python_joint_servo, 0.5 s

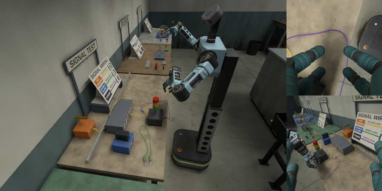R joints -4 60 44 100 -43 90 -128, 392 -370 543, 37 91 -16, 89 -40 -21, 112, tips 19 -66 131, 19 66 131, -19 66 131, -19 -66 131. L joints 46 44 -81 133 38 -85 101, 335 70 171, 26 -14 -96, -93 -30 -21, 26, tips 19 21 131, 19 -21 131, -19 -21 131, -19 21 131. Torso joints 894. Base. Camera 256 1269 973, 20 -78 -59, -97 -23 -3
right.servo_j([-0.067, 1.044, 0.764, 1.754, -0.751, 1.564, -2.232])
right.gripper.move(0.112)
right.move_thumb(0.019, -0.066, 0.131)
right.move_index(0.019, 0.066, 0.131)
right.move_middle(-0.019, 0.066, 0.131)
right.move_ring(-0.019, -0.066, 0.131)
left.servo_j([0.809, 0.770, -1.410, 2.314, 0.672, -1.475, 1.771])
left.gripper.move(0.026)
left.move_thumb(0.019, 0.021, 0.131)
left.move_index(0.019, -0.021, 0.131)
left.move_middle(-0.019, -0.021, 0.131)
left.move_ring(-0.019, 0.021, 0.131)
torso.move(0.894)
base.move(0.000, 0.000, 0.000)

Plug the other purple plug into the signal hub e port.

right.servo_j([-0.067, 1.045, 0.762, 1.748, -0.750, 1.567, -2.236])
left.servo_j([0.809, 0.766, -1.409, 2.310, 0.673, -1.477, 1.770])
left.move_index(0.019, -0.020, 0.131)
left.move_ring(-0.019, 0.022, 0.131)
base.move(0.102, 0.080, 0.028)
